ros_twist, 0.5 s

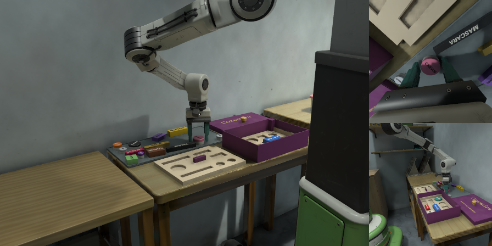R 704 4 29, -1 0 -100, 30 95 0, 55. Base. Camera -523 523 535, 89 -33 -31, -36 -93 -2

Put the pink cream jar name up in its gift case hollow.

twist: {linear: {x: 0.000, y: -0.001, z: 0.000}, angular: {x: 0.00, y: -0.01, z: 0.00}}
gripper: {position: 0.042}
cmd_vel: {linear: {x: 0.000, y: 0.000}, angular: {z: 0.000}}
